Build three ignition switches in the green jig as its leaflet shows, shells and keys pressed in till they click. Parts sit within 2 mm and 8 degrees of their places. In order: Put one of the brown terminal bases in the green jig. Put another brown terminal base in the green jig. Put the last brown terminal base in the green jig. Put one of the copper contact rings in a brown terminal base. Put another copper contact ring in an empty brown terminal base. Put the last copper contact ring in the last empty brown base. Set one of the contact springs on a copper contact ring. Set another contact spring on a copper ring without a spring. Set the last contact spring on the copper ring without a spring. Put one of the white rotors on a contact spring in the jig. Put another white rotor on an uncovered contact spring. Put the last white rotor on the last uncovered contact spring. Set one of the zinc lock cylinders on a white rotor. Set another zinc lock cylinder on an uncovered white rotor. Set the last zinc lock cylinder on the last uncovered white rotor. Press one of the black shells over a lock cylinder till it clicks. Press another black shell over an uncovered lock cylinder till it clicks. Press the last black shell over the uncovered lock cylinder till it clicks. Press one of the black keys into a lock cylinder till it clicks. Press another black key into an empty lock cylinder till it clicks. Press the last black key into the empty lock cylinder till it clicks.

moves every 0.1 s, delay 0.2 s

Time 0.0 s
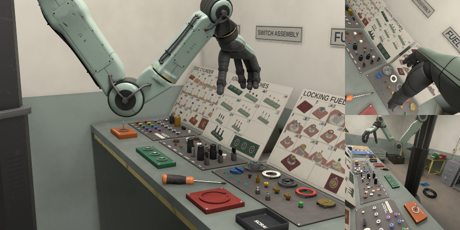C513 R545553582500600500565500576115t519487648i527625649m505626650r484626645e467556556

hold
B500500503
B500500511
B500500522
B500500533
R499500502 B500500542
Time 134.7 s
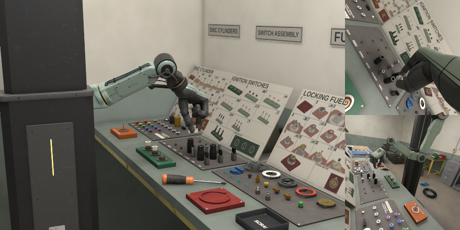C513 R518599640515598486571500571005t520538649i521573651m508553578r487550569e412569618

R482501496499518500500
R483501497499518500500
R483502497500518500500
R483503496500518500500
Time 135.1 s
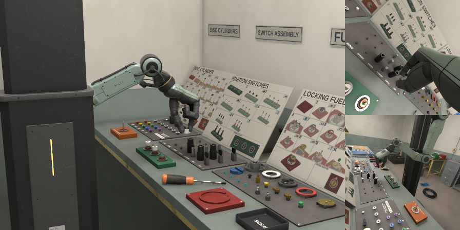C513 R510599638511598482588499548005t520538649i521573651m508553578r487550569e401571619

R482503496499519500500
R482503497499519500500
R483505497500518500500
R483507496500518501500
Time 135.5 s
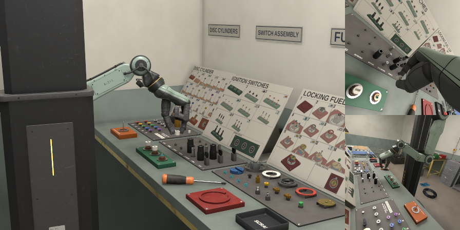C513 R502600636505598480598499521005t520538649i521573651m508553578r487550569e392571618

R483508496500518501500
R482513496499518500500
R483518496499518500500
R488522497500513501500
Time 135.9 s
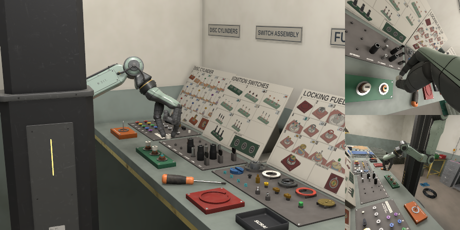C513 R494603634499598479600499493005t520538649i521573651m508553578r487550569e387571616

R493525499500507501500
R498517500t500507498i501492498
R500506500t500506498i501494498m500500501r500500501
Rm500500502r500500502
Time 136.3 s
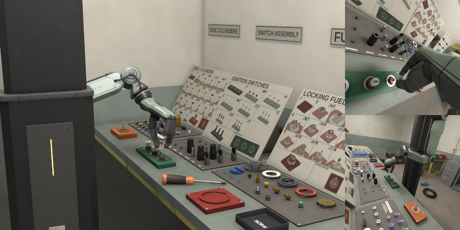C513 R489613633495598479597500476005t520538649i521573651m508553578r487550569e384571614

Rt501506499m500500503
R500500500r500499502
R500504500500498500500
R500508500500497500500
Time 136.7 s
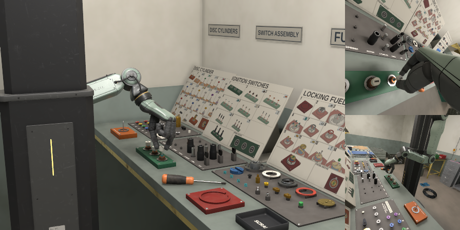C513 R489614633495598479597500477006t519538649i521573650m508553581r487550571e384571614

R500508500500498500500
R500506500
R500505500
R500505500
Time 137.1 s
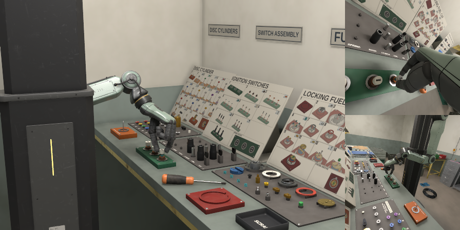C513 R489616633496598479598500479006t520538649i521573650m508553581r487549572e383571614

hold
hold
Rt501505499i501495499m500500501r500500501
Rt500502500i500498500m500500501r500500501
Rt500499500i500501500m500500499r500500499
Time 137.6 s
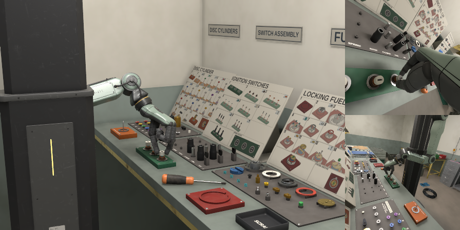C513 R489618633496598479598500479006t520538649i521573650m508553581r487549572e383571614

Rm500500499r500500499
Rt500499500
Rt500499500i500501500
Rt500497500i499503500
Rt500495499i499506499m500500502r500500502
Rt500497499i499505499m500499504r500499505
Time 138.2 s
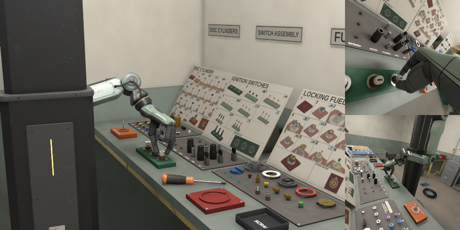C513 R489618633496598479598500479009t519536650i521574651m508553581r487549572e383571614

Ri499503500m500499506r500499506
R500499500t500501500m500499504r500499505
R501493500500499500500i500499500m499500503r500500503
R502486501500498499500m499500503
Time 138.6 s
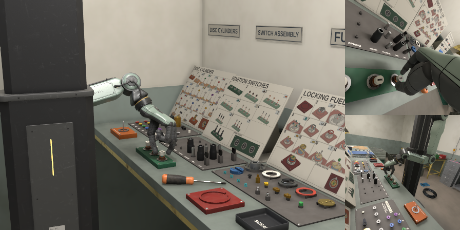C513 R489618633496598479598500479014t519532649i520580650m508552586r487548577e383571614

R509485505502494499500
R516488510504490499500m500501502
R513493508503492499500
R505497503
